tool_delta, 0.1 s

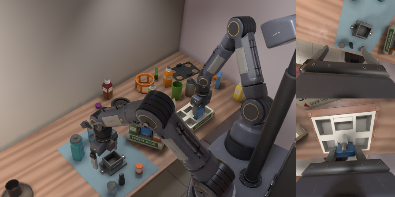R 307 1244 1244, 0 100 0, 72 0 70, 54. L -135 1130 852, 0 100 0, 57 0 82, 110. Base. Camera 2092, 2 68 73, 100 -4 0

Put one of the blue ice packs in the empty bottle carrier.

R500500501500500500518 L500500500500500500500
